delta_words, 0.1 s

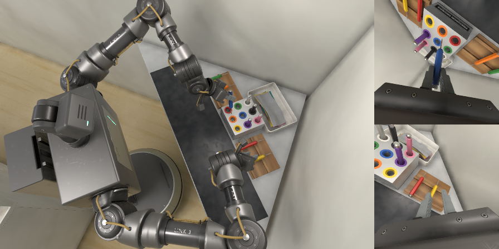R 207 1010 239, 63 70 32, 75 -46 -47, 25. L 132 957 484, 70 71 4, -46 40 79, 16. Base. Camera 1969, -5 93 35, 100 6 0

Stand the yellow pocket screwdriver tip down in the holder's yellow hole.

R right 2 down 10 near 1 tipaway 5 cw 7 tipleft 2 L right 12 near 11 tipaway 6 cw 8 close 6 B500500500
